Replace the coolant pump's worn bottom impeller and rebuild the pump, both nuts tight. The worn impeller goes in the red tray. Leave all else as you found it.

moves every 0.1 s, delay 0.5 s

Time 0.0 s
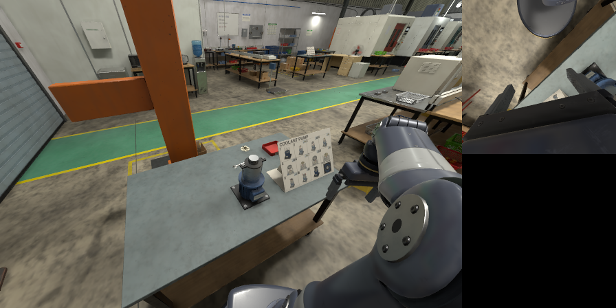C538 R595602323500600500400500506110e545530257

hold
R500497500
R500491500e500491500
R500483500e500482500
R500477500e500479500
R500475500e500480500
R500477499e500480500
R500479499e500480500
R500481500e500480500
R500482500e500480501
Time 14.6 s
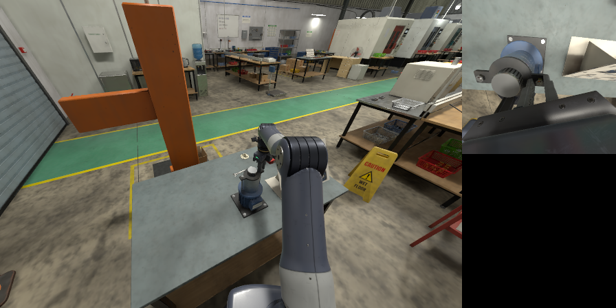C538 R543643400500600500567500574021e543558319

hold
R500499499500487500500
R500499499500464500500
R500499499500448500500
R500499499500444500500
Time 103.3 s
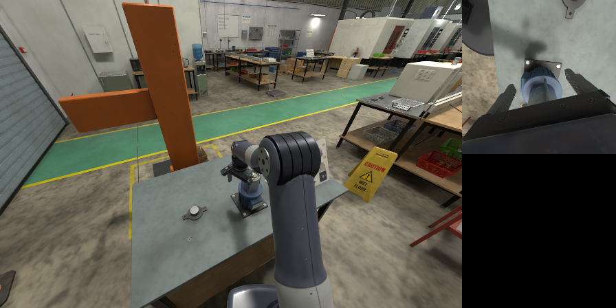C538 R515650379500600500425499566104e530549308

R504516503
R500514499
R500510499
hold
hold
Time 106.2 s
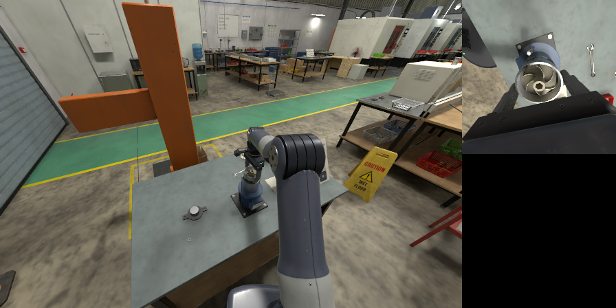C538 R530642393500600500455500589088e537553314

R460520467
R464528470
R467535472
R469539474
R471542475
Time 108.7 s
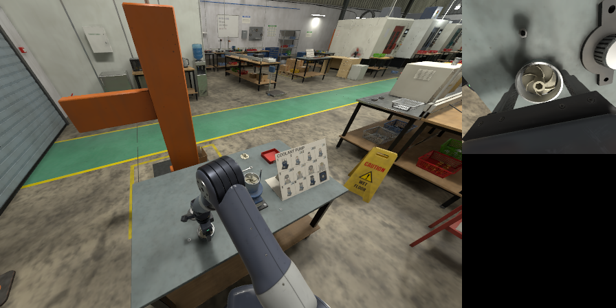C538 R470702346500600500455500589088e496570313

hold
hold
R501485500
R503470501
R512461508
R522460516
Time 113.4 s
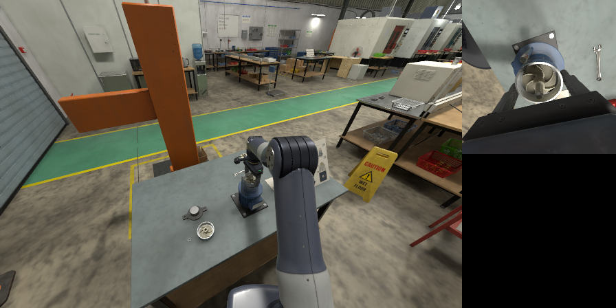C538 R530655393500600500454500589088e537557318

R481473497
R464482496
R452493494
R449503493
R453519494
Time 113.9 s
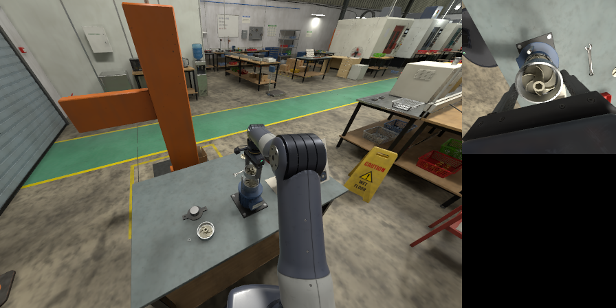C538 R530639393500600500454500589088e537552313

R461532495
R469542495
R476547496
R481550497
R483550497
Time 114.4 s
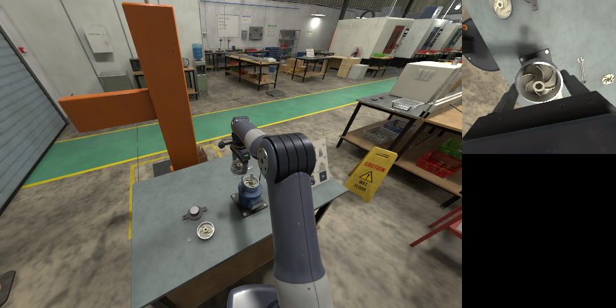C538 R513631391501600500455500589088e529552312

R484551496
R484551496
R485550497
R486549497
R490545498
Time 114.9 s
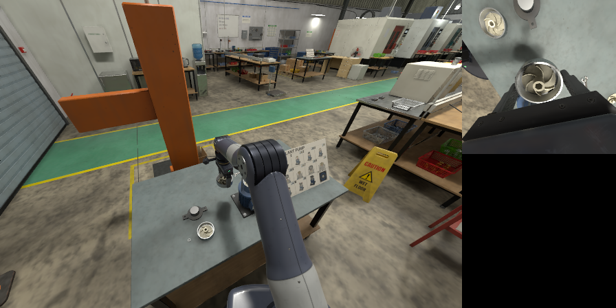C538 R494653390500600500454500589088e519561318

R495538498
R499527499
R501519499
R501511499
R501507499
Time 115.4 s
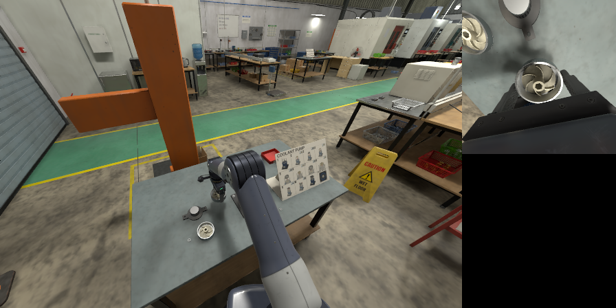C538 R484685389500600500454500589088e511576326

R501502499
R501500499
hold
hold
R501500499500500500516
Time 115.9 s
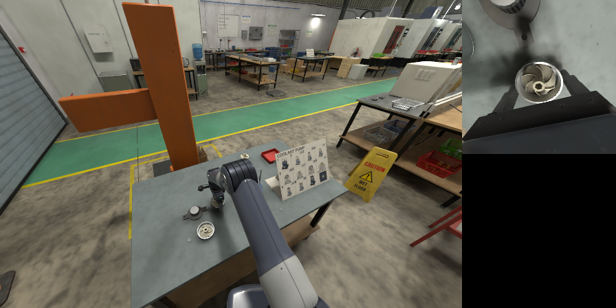C538 R482701388500600500454500589088e508586330

hold
R501499499
hold
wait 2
R500485499
R502470499
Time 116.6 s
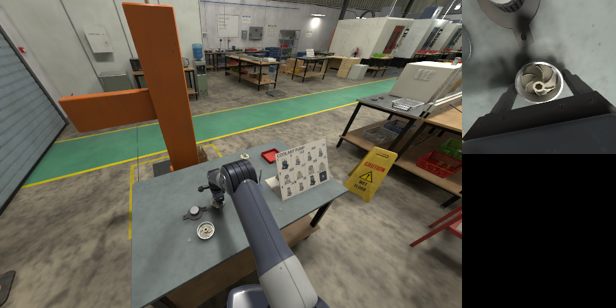C538 R482702388500600500455500589099e508587331

R508459500
R515454501
R520450502
R523452501
R525453502
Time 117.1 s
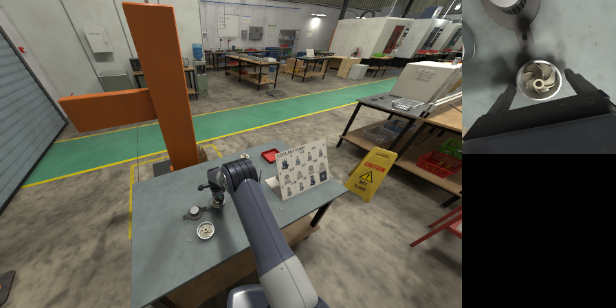C538 R482697388500600501454500589104e508585330

R527455502
R531455502
R535459502
R540466503
R545475504
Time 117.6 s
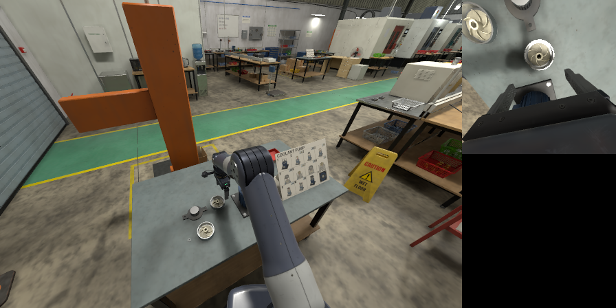C538 R490674389500600501454499589104e516569323

R549488504
R549502504
R538516503
R524526501
R510525500
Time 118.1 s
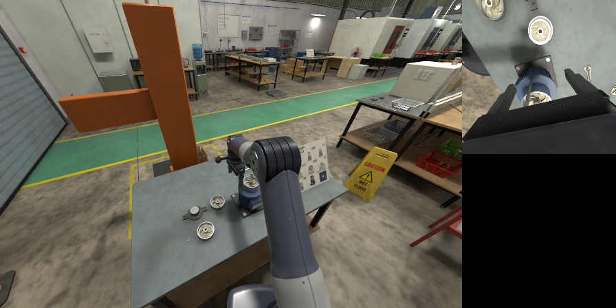C538 R511651391500600501454499589104e527557317

R503520499
R501513499
R501509499
R500504499
hold
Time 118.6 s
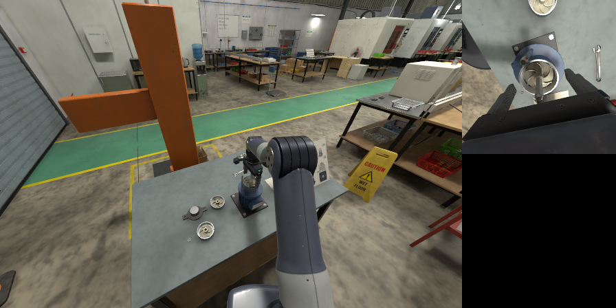C538 R530657393500600500454500589104e537557319

hold
hold
hold
R501499499500500500460
R501499499500500500460
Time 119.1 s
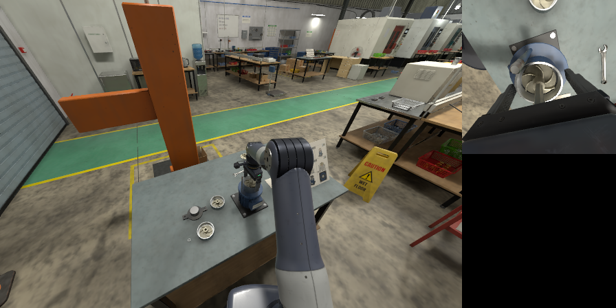C538 R530663393500600500454500589104e537560321

R501499499500500500460
R501499499500500500460
R501499499500500500490
R501499499500500500490
R500499499500500500490
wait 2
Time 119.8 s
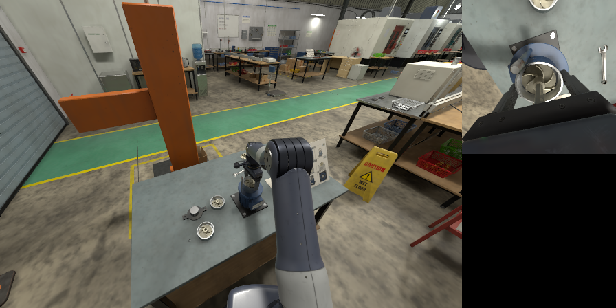C538 R530663393500600500454500589088e537560321

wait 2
R501494498
R501488498
R501480499
R500473500
R500469500
R501468499
R501469499
R501467500
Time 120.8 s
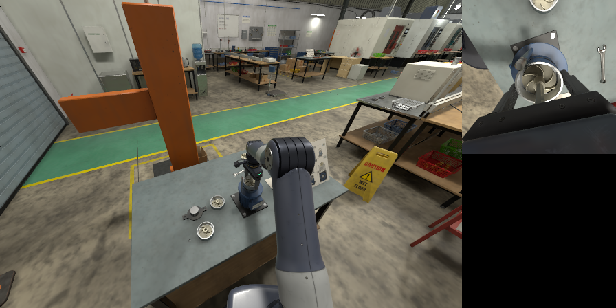C538 R530660393500600500454500589088e537559320

R500467499
R498467496
R487473484
R475482471
R467493462
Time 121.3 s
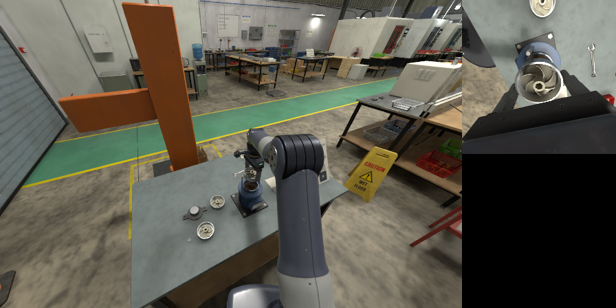C538 R530644393500600500454500589088e537554315

R465504460
R469519464
R475533470
R480543475
R483548479
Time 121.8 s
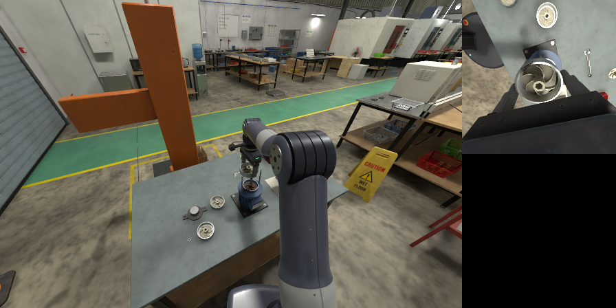C538 R523631384501600500455500589088e535547306

R487549483
R489550485
R489551485
R490550486
R490550486
